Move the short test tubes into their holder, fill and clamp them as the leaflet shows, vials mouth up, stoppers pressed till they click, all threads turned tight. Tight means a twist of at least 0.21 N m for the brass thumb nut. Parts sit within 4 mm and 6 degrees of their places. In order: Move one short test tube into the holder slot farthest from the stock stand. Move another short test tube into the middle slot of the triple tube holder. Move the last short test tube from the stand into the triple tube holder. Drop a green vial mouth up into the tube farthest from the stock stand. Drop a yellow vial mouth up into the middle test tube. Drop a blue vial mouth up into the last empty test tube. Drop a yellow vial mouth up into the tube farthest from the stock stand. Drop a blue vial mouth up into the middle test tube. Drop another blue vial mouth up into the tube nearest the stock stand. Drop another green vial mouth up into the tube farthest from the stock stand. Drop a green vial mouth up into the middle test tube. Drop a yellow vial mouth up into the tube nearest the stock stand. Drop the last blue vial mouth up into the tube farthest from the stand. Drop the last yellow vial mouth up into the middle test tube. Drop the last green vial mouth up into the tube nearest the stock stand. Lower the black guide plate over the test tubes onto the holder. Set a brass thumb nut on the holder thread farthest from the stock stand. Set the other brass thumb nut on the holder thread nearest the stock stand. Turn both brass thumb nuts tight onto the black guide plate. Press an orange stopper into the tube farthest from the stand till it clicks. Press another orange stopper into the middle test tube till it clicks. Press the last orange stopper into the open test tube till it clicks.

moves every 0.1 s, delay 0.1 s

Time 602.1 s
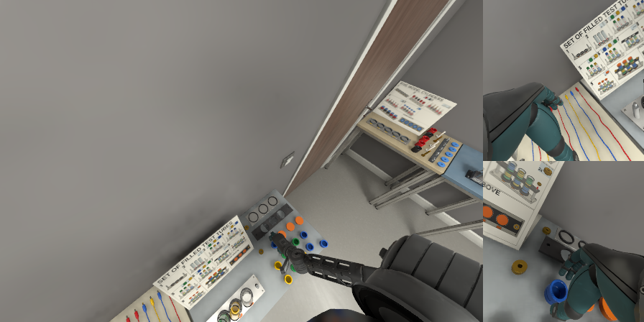C556 R547755279500600499454501589050t515514624i524579626m507579625r490540566e613637239 L438704162501600500560499420096t515512623i521394624m504394625r487393622e405581122

R500507500t500505500i500494500m500495500
Rt500504500i500494500m500495500
R501501500t500504500i500494500m500495500
Rt500504500i500493500m500495500
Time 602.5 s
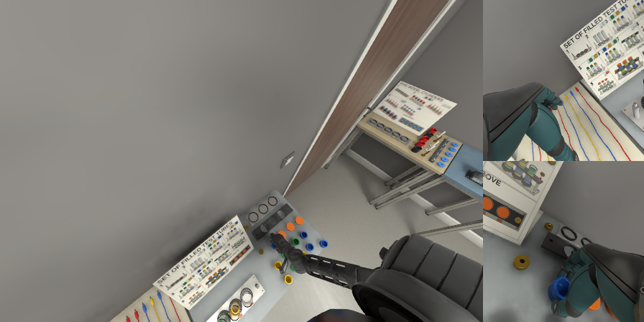C556 R547759279500600499454501589038t515520624i524571626m507573625r490540566e610639239 L438704162501600500560499420096t515512623i521394624m504394625r487393622e405581122

Rt501501500i500497500m500499500
Rt501507499i499496499m500498499r500500499
R500499499t501512498i499495498m500496498r500500497
R499491498t501515497i499493498m500495498e507496503
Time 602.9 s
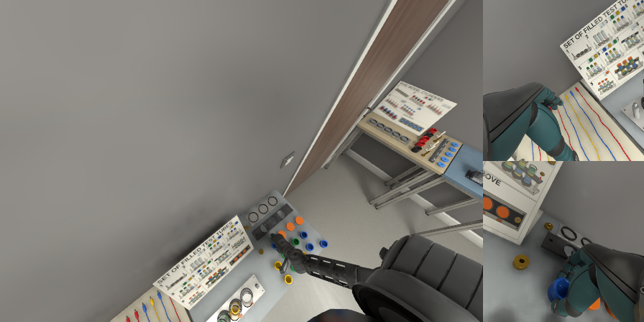C556 R548759279500600499454501589035t515520625i524568626m507570625r490540565e610639239 L438704162501600500560499420096t515512623i521394624m504394625r487393622e405581122

R496482495t501514497r500500497e512492503
R490476487500498500500t501514497i499492498m499494498r500500497
R482473476500497500500
R477472468500495500500r500500497
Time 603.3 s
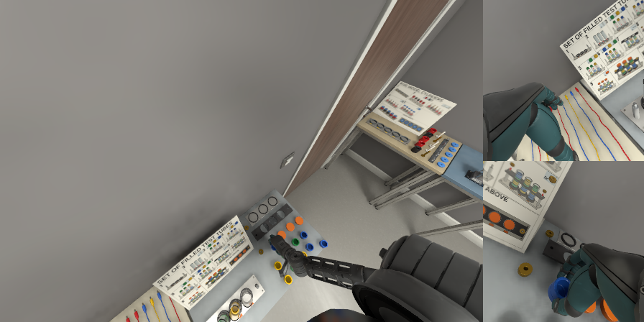C556 R545751275500600499452501588033t515521624i524568626m506570625r490540561e614636239 L438704162501600500560499420096t515512623i521394624m504394625r487393622e405581122

R474472464500494500500
R473473463500493500500r500501497e503496489
R473473463500493500500e502497490
R473472464500493500500e500497490
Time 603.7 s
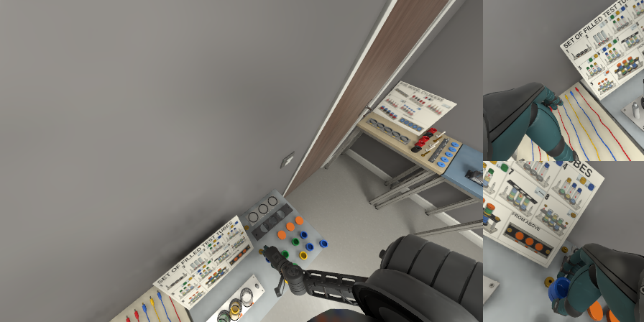C556 R533739260500600499445501583033t514521624i524568626m506570625r490541558e617633234 L438704162501600500560499420096t515512623i521394624m504394625r487393622e405581122

R473472463500492500500r500501499e499498489
R473473463500492500500e497499488
R473474463500492500500
R472477462500492500500r500501499
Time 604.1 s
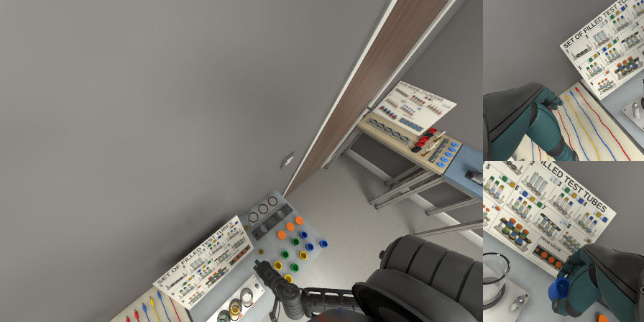C556 R522727244501600499436501576033t514521624i524568626m506570625r490542557e617632229 L438704162501600500560499420096t515512623i521394624m504394625r487393622e405581122

R472482461500493500500
R473490463500494500500
R476498468500495500500
R482502477500496501500
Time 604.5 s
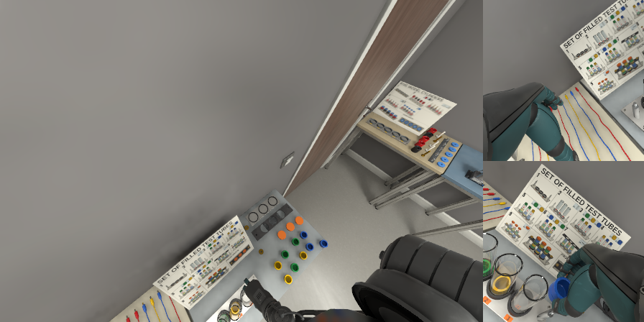C556 R510721228501600500428501570033t514521624i524568626m506570625r490543556e611633221 L438704162501600500560499420096t515512623i521394624m504394625r487393622e405581122

R488502484
R495501492
R498500497
hold
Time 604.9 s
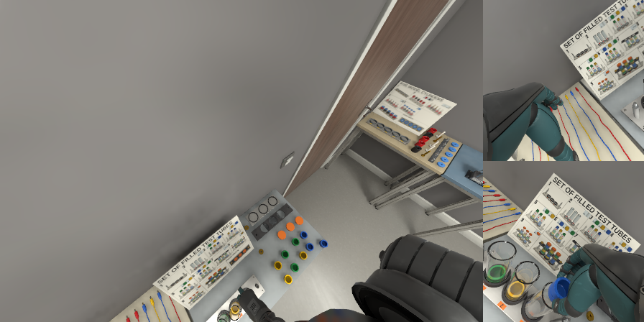C556 R506721222500600500426500568033t514521624i524568626m506570625r490543556e607635218 L438704162501600500560499420096t515512623i521394624m504394625r487393622e405581122

hold
R500506500499500500500e498503505
R499511500
R499511500499500500500
R500509500t501510498i499494498m501495499
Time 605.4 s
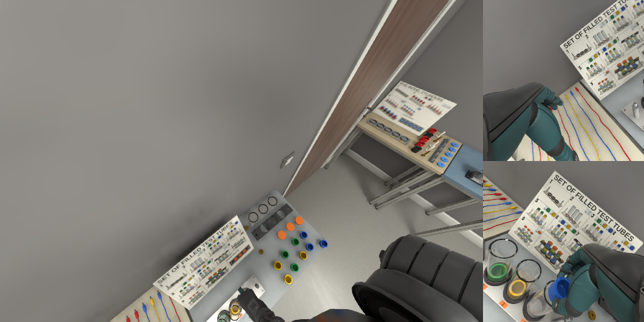C556 R506724222500600499426501568033t514521624i524568626m506570625r490543556e606636219 L438704162501600500560499420096t515512623i521394624m504394625r487393622e405581122

R500506500t500504500i499498500m500498500
R500504500t500499500i500501500m500501500
R500502500t500497500i500503500m499503500
R500500501t500495500i500505500m500505500
